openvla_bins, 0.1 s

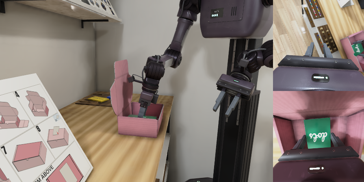R 21 111 911, -26 93 25, 19 -21 96, 84. L 288 65 711, -54 82 -19, -74 -36 57, 32. Base. Camera 1137, 2 -98 -20

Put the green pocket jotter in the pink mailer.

128 131 129 128 128 128 172 128 128 128 128 128 128 74 128 128 128
